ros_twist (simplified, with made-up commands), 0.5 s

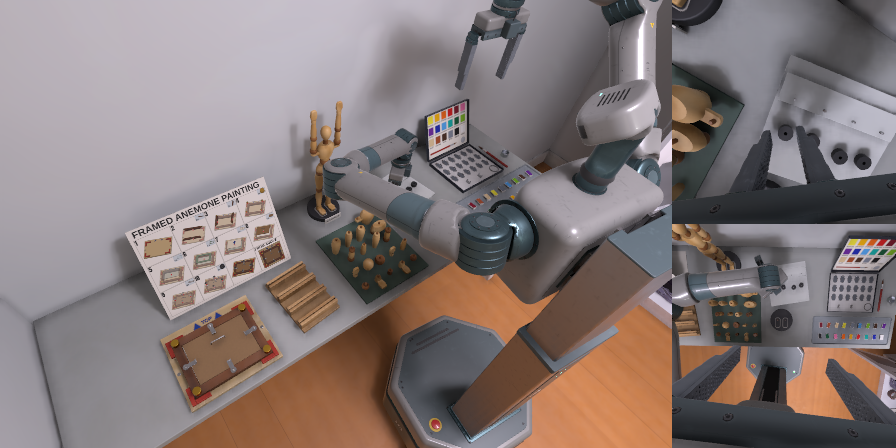R 442 -23 601, 0 0 -100, 0 -100 0, 128. L 600 49 47, 0 0 -100, 73 -69 0, 36. Base. Camera -229 780 1132, 56 -33 -76, -46 -89 5

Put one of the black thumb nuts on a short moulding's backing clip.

right_twist: {linear: {x: 0.000, y: 0.000, z: 0.000}, angular: {x: 0.00, y: 0.00, z: 0.00}}
right_gripper: {position: 0.128}
left_twist: {linear: {x: 0.001, y: -0.002, z: -0.016}, angular: {x: 0.00, y: 0.00, z: 0.00}}
left_gripper: {position: 0.036}
cmd_vel: {linear: {x: 0.000, y: 0.000}, angular: {z: 0.000}}
